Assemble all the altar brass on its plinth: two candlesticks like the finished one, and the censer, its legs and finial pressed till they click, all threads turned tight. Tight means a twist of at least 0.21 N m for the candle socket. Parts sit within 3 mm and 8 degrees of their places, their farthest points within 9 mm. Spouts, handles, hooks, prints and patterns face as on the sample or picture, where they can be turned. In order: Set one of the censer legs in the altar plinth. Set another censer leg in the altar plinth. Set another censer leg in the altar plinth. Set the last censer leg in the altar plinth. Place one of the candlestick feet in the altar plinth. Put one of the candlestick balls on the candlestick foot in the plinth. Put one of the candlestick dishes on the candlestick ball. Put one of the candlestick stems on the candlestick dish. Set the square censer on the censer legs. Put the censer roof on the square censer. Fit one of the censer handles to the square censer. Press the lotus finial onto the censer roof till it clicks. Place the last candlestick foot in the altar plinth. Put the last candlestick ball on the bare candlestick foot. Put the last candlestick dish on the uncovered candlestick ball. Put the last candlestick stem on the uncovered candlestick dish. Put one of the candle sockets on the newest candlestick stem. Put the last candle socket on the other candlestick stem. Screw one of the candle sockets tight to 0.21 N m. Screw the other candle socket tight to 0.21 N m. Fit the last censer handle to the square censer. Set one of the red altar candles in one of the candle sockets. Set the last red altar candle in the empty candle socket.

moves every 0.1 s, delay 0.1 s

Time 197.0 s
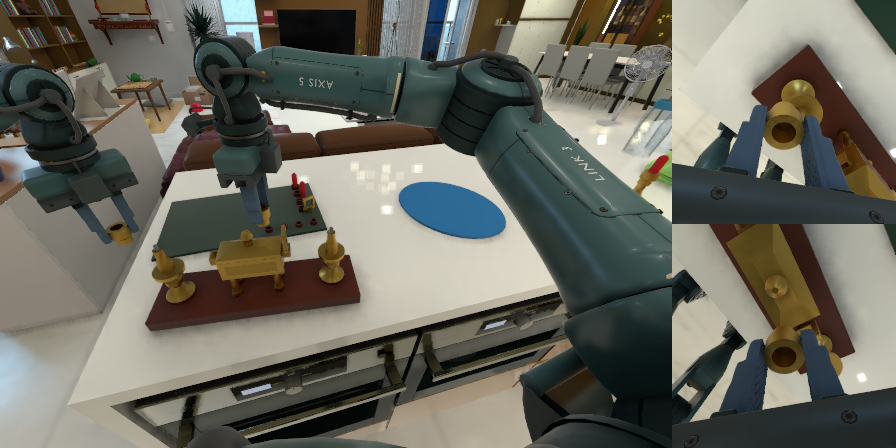C538 R469568340500600499511501599029e542521327 L409572334500600500569499572029e391520261 E478538

B502486513
B502488511
B502489510
B502491509
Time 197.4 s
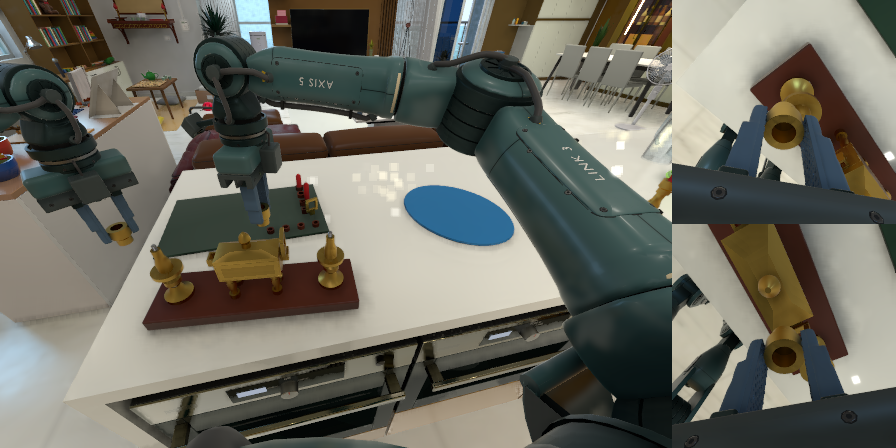C538 R469568340500600499511501599029e542521327 L409572334500600501569499572029e390520261 E478538

B502492507
B501494505
B501495504
B500497503
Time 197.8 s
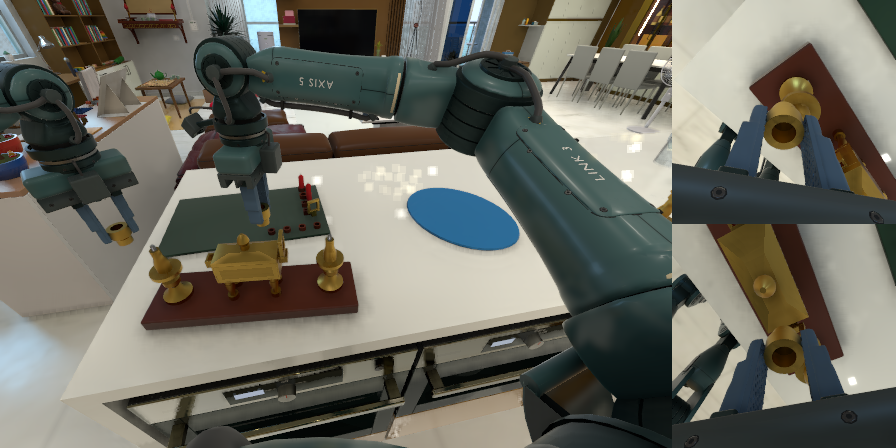C538 R469568340500600499511501599029e542521327 L409572334500600500569499572029e390520261 E478538

hold
hold
hold
hold
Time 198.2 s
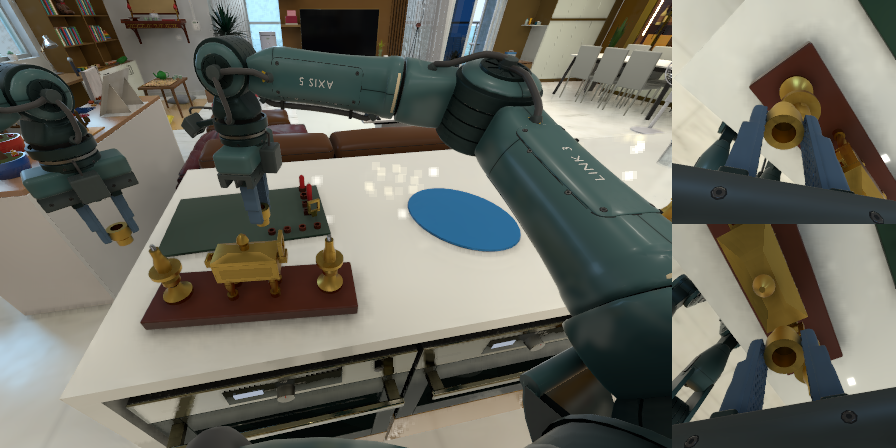C538 R469568340500600499511501599029e542521327 L409572334500600501569499572029e390520261 E478538

R501500500500499500500
R502500500500496500500 L501499500500496500500
R504500500500492500500 L503499500500492500500
R506500500500487500500 L505498500500487500500
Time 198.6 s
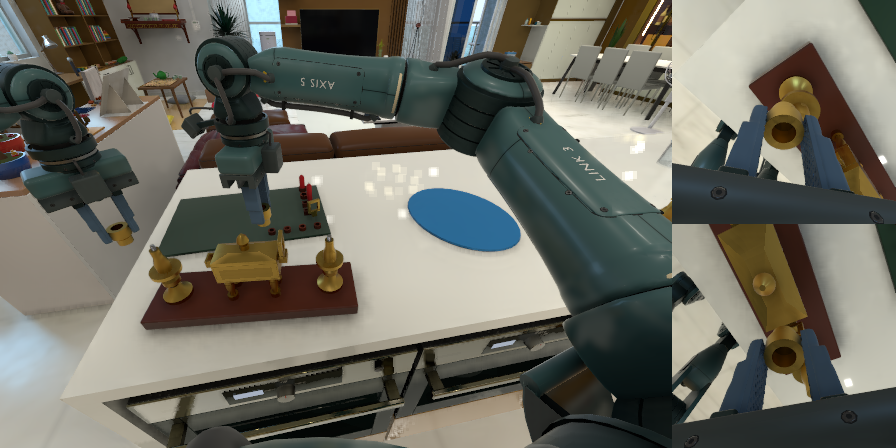C538 R470568340500600499505501600029e543521327 L410572335500600500565499576029e390520262 E478538

R508500500500483500500 L507497500500483500500
R509500500500481500500 L507497500500481500500
R510500500500481500500 L507497500500481500500
R510500501500481500500 L507497500500482500500
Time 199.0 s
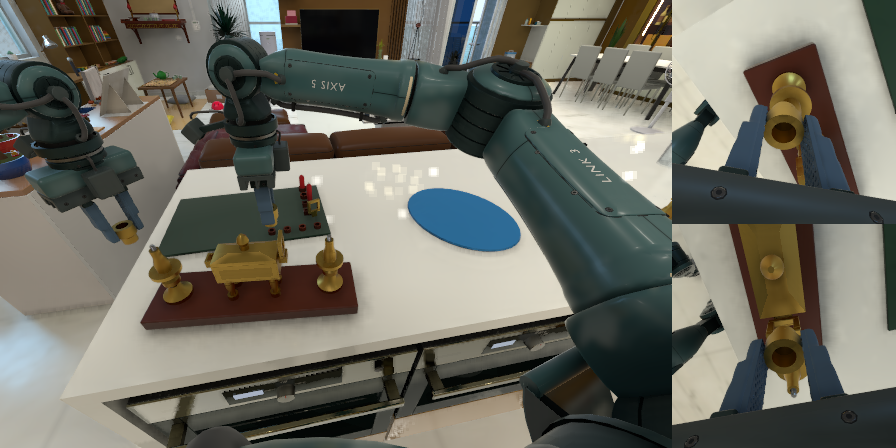C538 R474568340500600499479501598029e546522328 L413571335500600500543500590029e391519262 E478538

R509500501500480500500 L508497500500481500500
R509501500500480500500 L508497500500481500500
R510501500500481500500 L507497500500481500500
R510500500500481500500 L507497500500481499500
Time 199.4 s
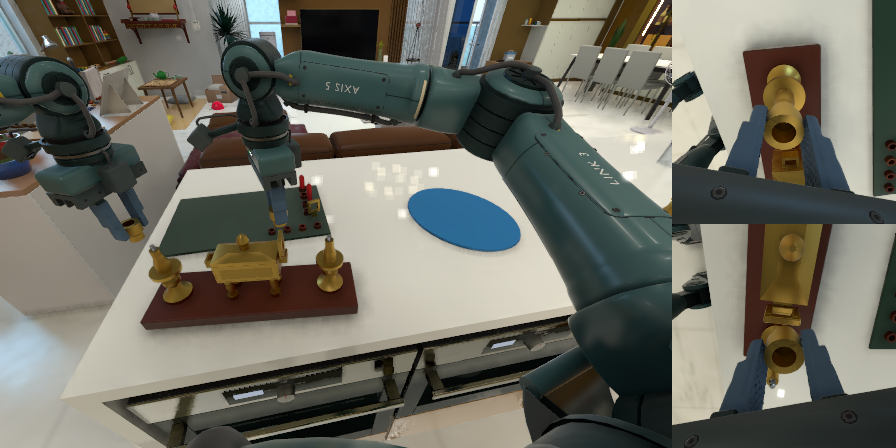C538 R478568340500600499452501588029e550524328 L416570335500600500517500599029e393518263 E478538

R509500500500481500500 L507498500500481499500
R509500500500481500500 L507499500500482500500
R509501500500481500500 L506500500500483500500
R510501501500480500500 L504505500500487500500
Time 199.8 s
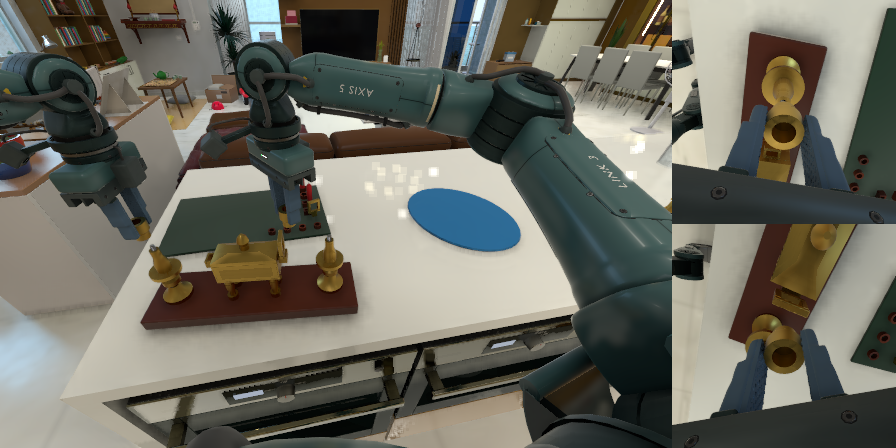C538 R482569340500600499429500571029e554525328 L419570335501600500490500599029e394517263 E478538

R509501501500480500500 L503510500500492500500
R509500501500481500500 L501508500
R509500500500481500500
R509500500500481500500
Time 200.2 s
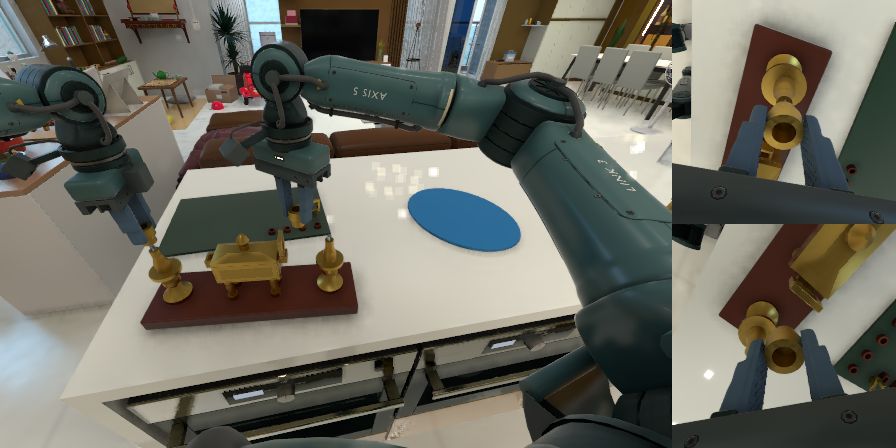C538 R485569341499600499412500547029e558526328 L419573335501600500483500598029e394518264 E478538

R510500500500481500500
R510501500500481500500 L500500500
R509501500500481500500
R509500500500480500500
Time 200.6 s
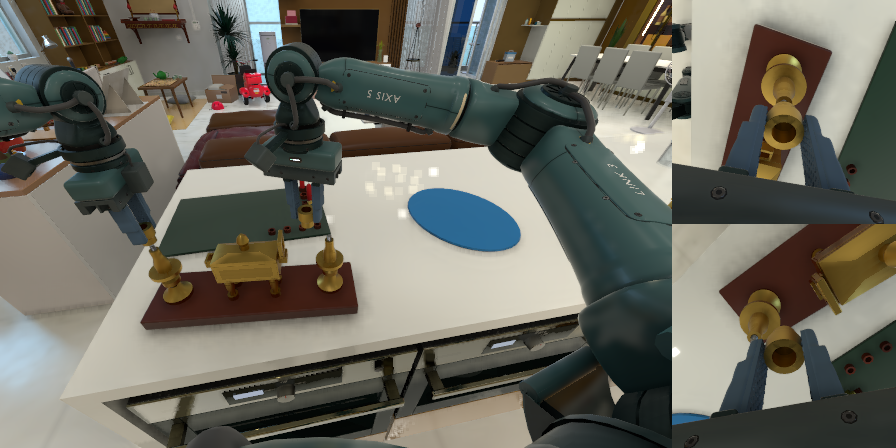C538 R489570341499600499402500521029e562528328 L419573335501600500483500599029e394518264 E478538

R509500500500480500500e508500499
R509500500500481500500e510498498
R509500500500481500500
R509500500500481500500
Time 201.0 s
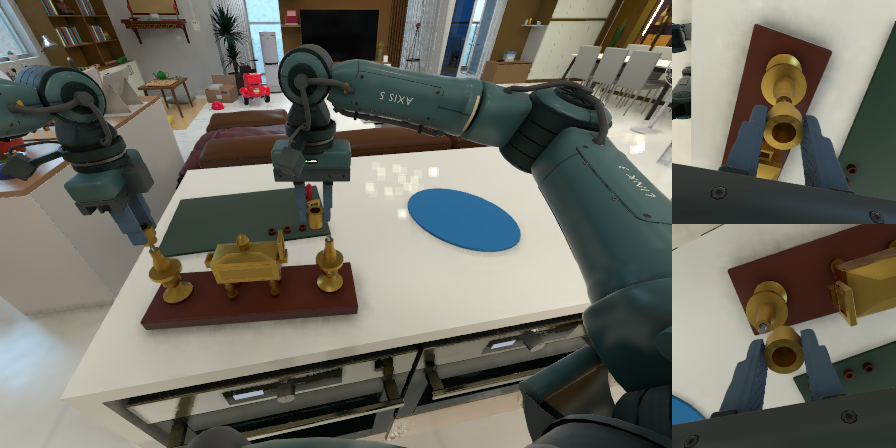C538 R493570341499600499400499492029e565528328 L419573335501600500483500599029e394518264 E478538

R509501501500481500500
R509502501500481500500
R509504500500482500500
R506508500500487500500
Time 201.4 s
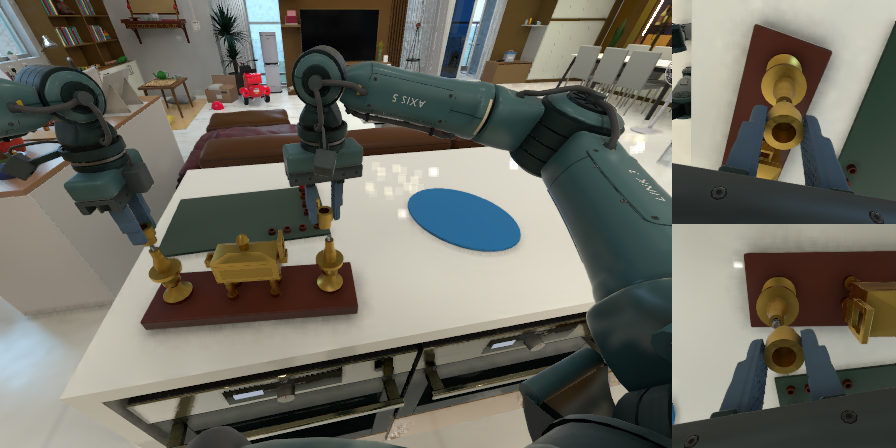C538 R497571341499600499406499465029e569530327 L419573335501600500483500599029e394518264 E478538

R504511500500492500500
R502508500
hold
hold
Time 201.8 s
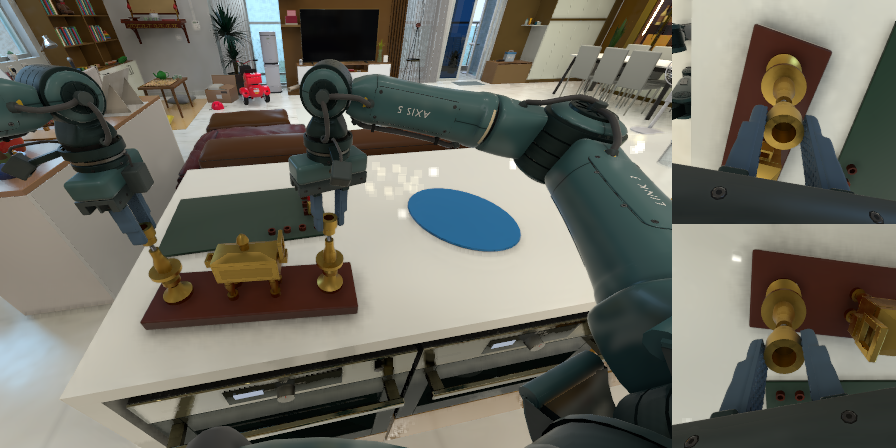C538 R498574341499600499409499459029e570532327 L419573335501600500483500599029e394518264 E478538

hold
R500501500501500500500 L500501500
R500503500 L500503500
R500504500501500499500 L500504500
R500505500 L499504500
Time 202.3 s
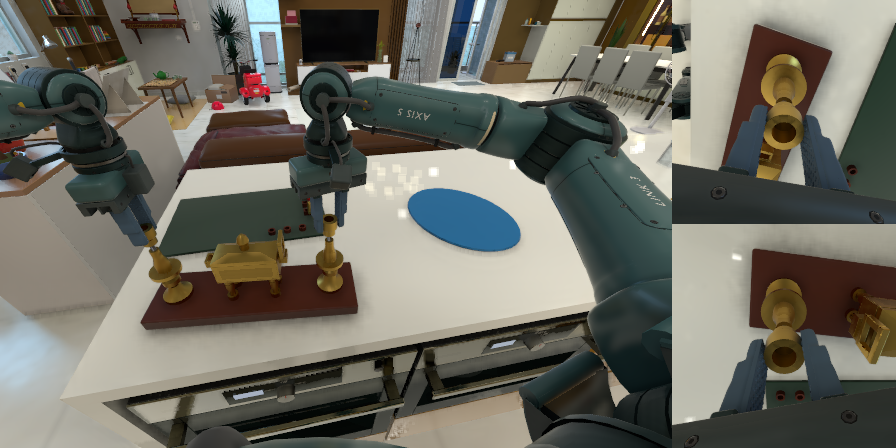C538 R498575341500600500409500459029e570532327 L419574335501600500483500599029e394518264 E478538

R500505500501500500500 L499505499
R500505500 L500505499
R500504500 L501505500
R500504500 L500504500
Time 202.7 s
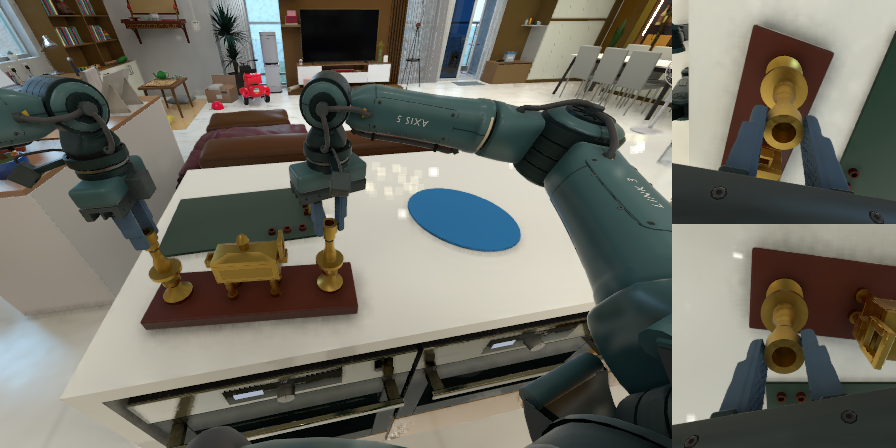C538 R498577341500600501409500459029e571533327 L419576335501600500483500599029e393519264 E478538

R500503500 L500503500
R500503500 L500503500
hold
hold
R500503500500521500500 L500503500500521500500
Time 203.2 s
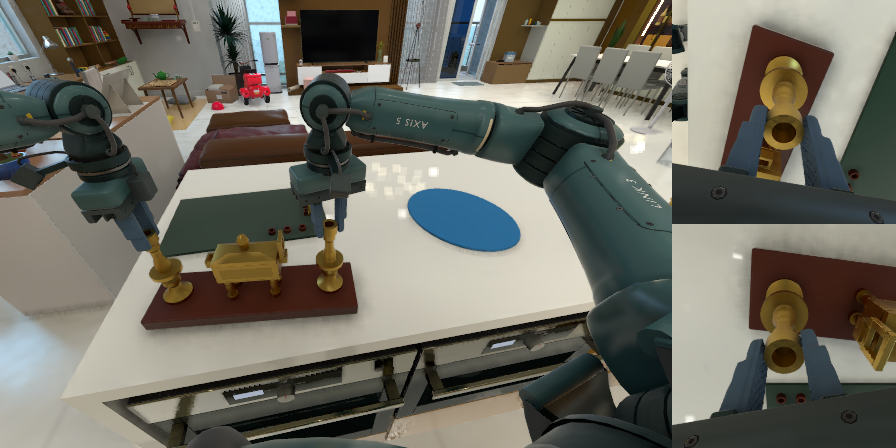C538 R498578341500600501408500461029e570533327 L419576335500600500486500599029e393519264 E478538

R500503500500543500500 L500503500499543500500
R500503500500552500500 L500503500499553500500e500503501
R500503500500553501500 L500503500499554500500
R500503500500554501500e501495499 L500503500499554500500
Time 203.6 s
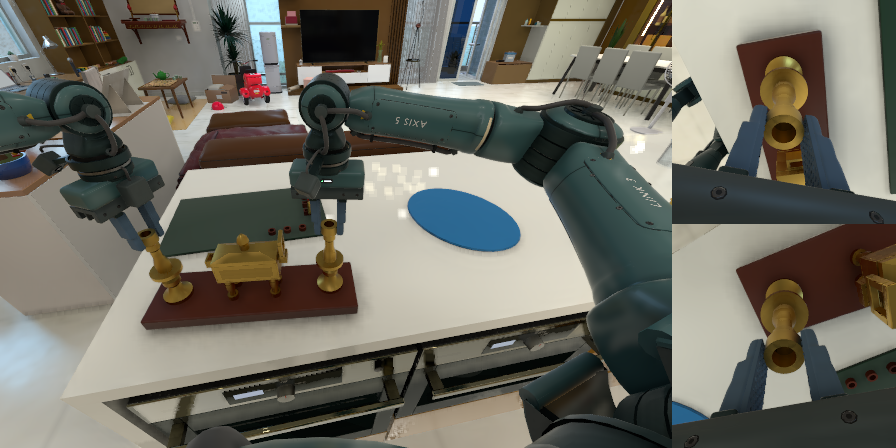C538 R498578341501600500406500534029e570532327 L419576335500600500557500582029e393520264 E478538

R500503500501554501500 L500503500499554500500
R500503500501554501500 L500503500499554500500
R500503500501554501500 L500503500499554500500
R500503500501554501500 L500503500499555500500
